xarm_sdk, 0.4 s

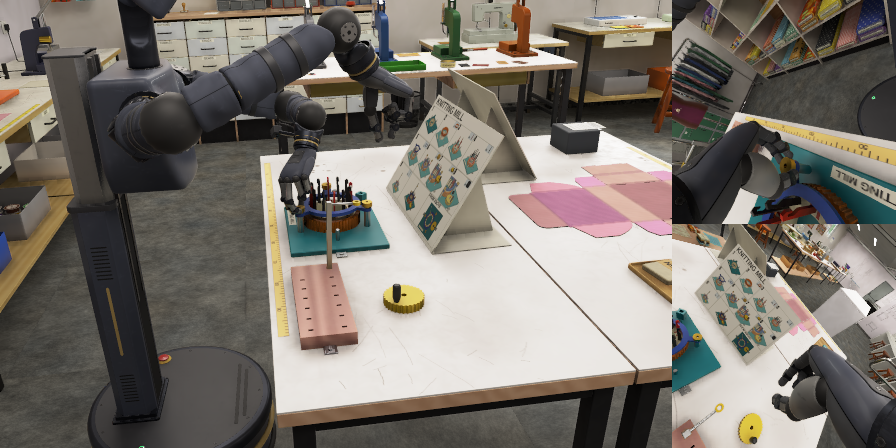R 546 -374 318, 0 0 -100, 91 42 0, 4, tips 15 33 125, 16 61 125, 6 43 74, -10 40 66, -21 39 59. L 382 -123 77, 14 -11 -98, 59 81 0, 15, tips 20 -31 124, 24 -62 125, 6 -62 125, -10 -42 56, -22 -42 51. Base. Camera 349 -1447 629, 8 91 -41, 99 -11 -3
right.set_servo_cartesian([546.3, -374.1, 318.5, -180.0, 0.2, 115.0])
right.set_gripper_position(36)
right.move_thumb(15.0, 32.9, 124.7)
right.move_index(15.7, 60.8, 125.5)
right.move_middle(6.4, 43.3, 74.0)
right.move_ring(-10.1, 40.2, 65.8)
right.move_little(-21.2, 39.5, 59.3)
left.set_servo_cartesian([381.8, -123.3, 77.1, -179.9, 10.2, 143.9])
left.set_gripper_position(137)
left.move_thumb(19.7, -31.3, 124.2)
left.move_index(23.9, -61.7, 125.4)
left.move_middle(6.2, -61.8, 124.5)
left.move_ring(-9.9, -41.8, 56.3)
left.move_little(-21.8, -42.4, 51.1)
base.move(0.0, 0.0, 0.0)

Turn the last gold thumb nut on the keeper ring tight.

right.set_servo_cartesian([546.4, -374.4, 318.2, -180.0, 0.2, 115.0])
right.set_gripper_position(38)
right.move_thumb(15.0, 32.3, 124.8)
right.move_index(15.0, 61.2, 125.5)
right.move_middle(6.4, 43.2, 74.0)
right.move_ring(-10.2, 40.8, 65.0)
right.move_little(-21.5, 39.6, 58.7)
left.set_servo_cartesian([382.6, -122.7, 77.1, -180.4, 10.3, 153.4])
left.set_gripper_position(199)
left.move_thumb(19.3, -27.7, 124.3)
left.move_index(23.9, -66.2, 125.9)
left.move_middle(6.1, -66.2, 124.8)
left.move_ring(-9.9, -40.8, 56.3)
left.move_little(-21.2, -41.6, 51.6)
